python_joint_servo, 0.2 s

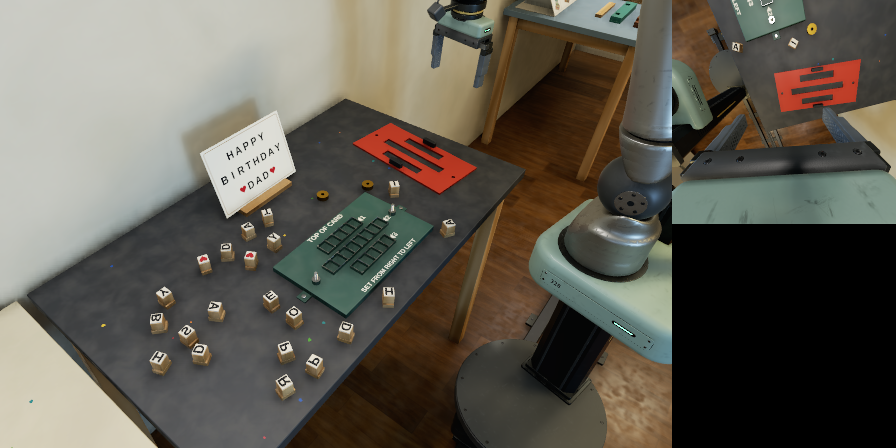R joints 70 6 -23 106 3 69 -94, 30 -425 296, 0 0 -100, 0 -100 0, 110. Torso joints 486. Base. Camera 883 202 786, -47 -57 -68, -77 63 0
arm.servo_j([1.222, 0.112, -0.405, 1.843, 0.049, 1.196, -1.643])
arm.gripper.move(0.110)
torso.move(0.486)
base.move(0.000, 0.000, 0.000)

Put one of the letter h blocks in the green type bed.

arm.servo_j([1.221, 0.113, -0.405, 1.843, 0.048, 1.196, -1.641])
base.move(0.057, 0.012, -0.090)
